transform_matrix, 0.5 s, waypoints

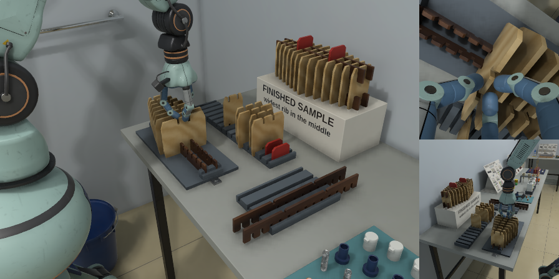R 374 -35 126, -1 -2 -100, 24 97 -2, 13, tips 0 -16 146, 11 8 146, -12 8 146. Base. Camera -194 -730 579, 59 62 -52, 70 -71 -5
matrix: -0.970 0.244 -0.014 0.374 0.244 0.970 -0.019 -0.035 0.009 -0.022 -1.000 0.126; gripper: 0.013; thumb: 0.000 -0.016 0.146; index: 0.011 0.008 0.146; middle: -0.012 0.008 0.146
base: 0.000 0.000 0.000

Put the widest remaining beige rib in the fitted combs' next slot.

matrix: -0.968 0.252 -0.009 0.429 0.252 0.968 -0.014 -0.072 0.005 -0.016 -1.000 0.154; gripper: 0.016; thumb: 0.000 -0.016 0.147; index: 0.014 0.008 0.147; middle: -0.014 0.008 0.147
